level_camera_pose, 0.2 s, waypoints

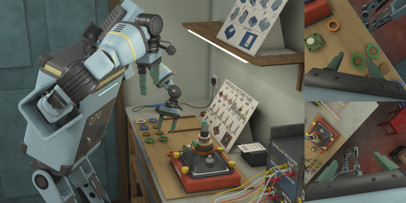R -14 399 1251, 0 100 0, -34 0 -94, 110. L 55 848 1885, -27 87 -42, -84 1 54, 69. Base. Camera 926, -1 34 94, 100 2 0
R496600563500600500466500406110 L514712721473587458416501554069 B500500500

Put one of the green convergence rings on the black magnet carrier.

L510715724473587458416500555069
